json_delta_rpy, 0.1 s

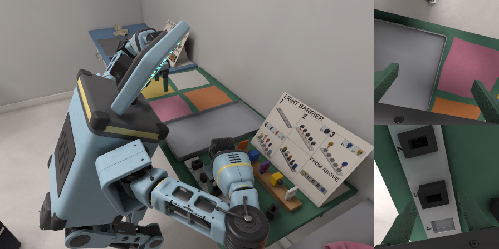R 369 -261 63, -1 -1 -100, 100 -1 -1, 62. L 346 236 284, 1 0 -100, 1 100 0, 110. Base. Camera 4 -721 830, 35 70 -62, 89 -45 0

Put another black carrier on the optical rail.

{"right": {"position": {"x": 9.9, "y": -5.3, "z": 4.6}, "rotation": {"roll": -0.2, "pitch": 0.1, "yaw": -1.1}}}
